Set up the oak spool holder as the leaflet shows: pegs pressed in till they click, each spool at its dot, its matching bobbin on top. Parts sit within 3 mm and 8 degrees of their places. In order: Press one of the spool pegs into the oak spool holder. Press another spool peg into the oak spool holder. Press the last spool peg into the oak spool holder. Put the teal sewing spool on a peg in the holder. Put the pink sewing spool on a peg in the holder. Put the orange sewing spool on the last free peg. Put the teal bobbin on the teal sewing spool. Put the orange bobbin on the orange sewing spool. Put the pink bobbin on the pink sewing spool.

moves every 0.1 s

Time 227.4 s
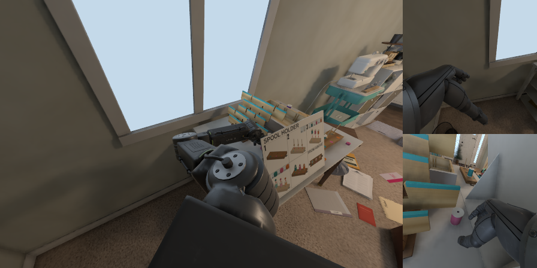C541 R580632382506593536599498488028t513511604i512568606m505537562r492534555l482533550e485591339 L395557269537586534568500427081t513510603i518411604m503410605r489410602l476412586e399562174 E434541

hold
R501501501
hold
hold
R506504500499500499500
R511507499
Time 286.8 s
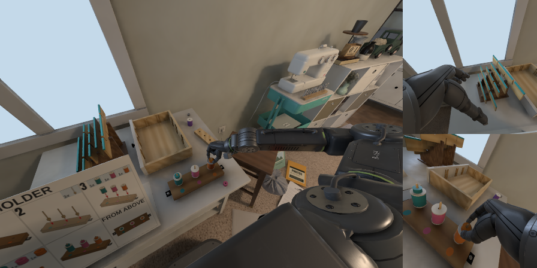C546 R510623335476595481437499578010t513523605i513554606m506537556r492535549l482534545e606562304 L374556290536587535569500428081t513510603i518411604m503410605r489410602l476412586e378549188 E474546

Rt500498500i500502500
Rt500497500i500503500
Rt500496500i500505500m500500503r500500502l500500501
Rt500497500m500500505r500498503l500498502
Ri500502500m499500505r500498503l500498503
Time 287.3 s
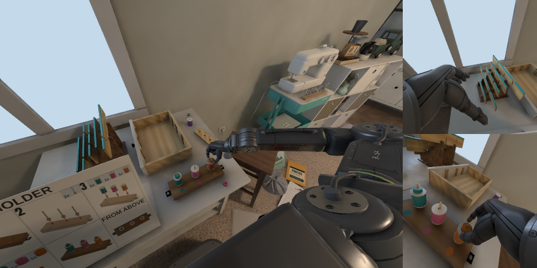C546 R510623335476595481437499578017t512519605i513560606m506536558r492534551l482533546e606562304 L374556290536587535569500428081t513510603i518411604m503410605r489410602l476412586e378549188 E474546

Rr500499503
Rm500500502
Rl500500501
Rm500500501r500500501
Rl500500501
Rr500501501
Rl500501501
R502493501
R505482502
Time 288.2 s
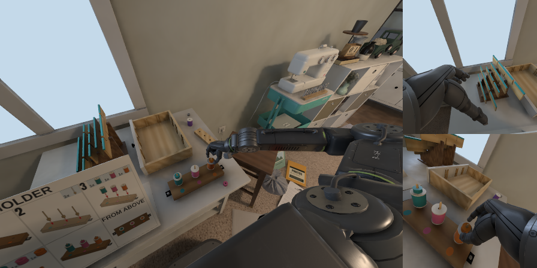C546 R510623335476595481437499578017t512518605i513560606m505536562r492534555l482533550e606562304 L374556290536587535569500428081t513510603i518411604m503410605r489410602l476412586e378549188 E474546

R512474500500502501500
R521473493500505501500
R531486483499508502500
R538506473498510503500
R539525469497511503500
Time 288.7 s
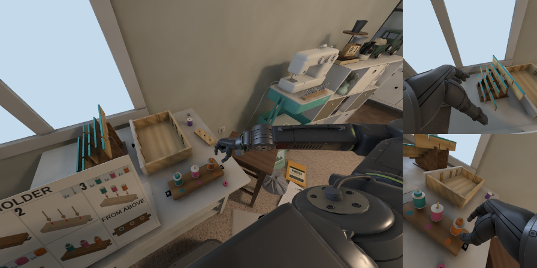C546 R520616331472594483444498583017t512518605i513560606m505536562r492534555l482533550e613551295 L374556290536586535569500428081t513510603i518411604m503410605r489410602l476412586e378549188 E474546

R535535469497510503500
R528535475498508502500
R519527481498505502500
R512518488499503501500
R507510493
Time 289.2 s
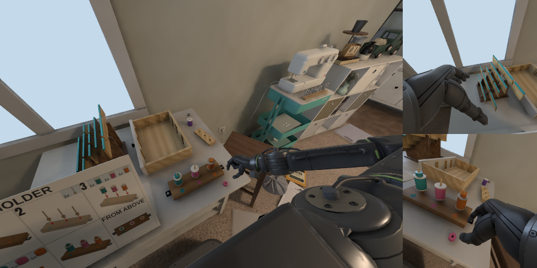C546 R531629321466593483454499589017t512518605i513560606m505536562r492534555l482533550e616546288 L374556290536587535569500428081t513510603i518411604m503410605r489410602l476412586e377549188 E474546

R504505496500501500500
R502502498
hold
hold
hold
R497509498
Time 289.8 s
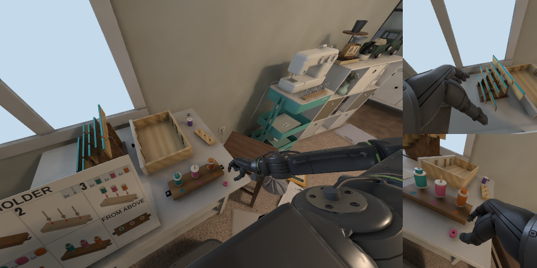C546 R532630320466593484455499589017t512518605i513560606m505536562r492534555l482533550e616547288 L374556290536587535569500428081t513510603i518411604m503410605r489410602l476412586e377549188 E474546

R494518496500500499500
R490528495499500499500
R489533494
R490531494
R492524494
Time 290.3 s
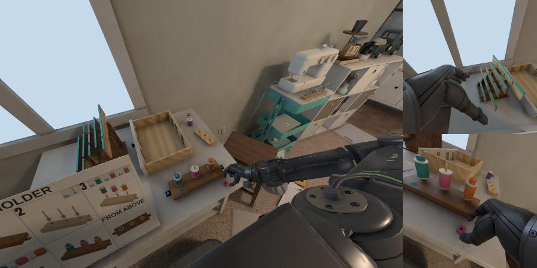C546 R528642318467593483455501589017t512518605i513560606m505536562r492534555l482533550e613556295 L374556290536587535569500428081t513510603i518411604m503410605r489410602l476412586e378549188 E474546

R495514496
hold
hold
Rt500503500i500496500
Rt500506500i500494500
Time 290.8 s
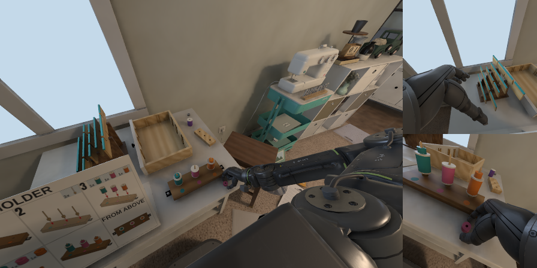C546 R527645318467593483455501589016t512519605i513559606m505536562r492534555l482533550e611559297 L374556290536587535569500428081t513510603i518411604m503410605r489410602l476412586e378549188 E474546

Ri500494500
Rt500505500i500494500
Rt500504500i500494500
Rt500502499i500496499
Rt501507498i501492497m500500499r500500499l501500499
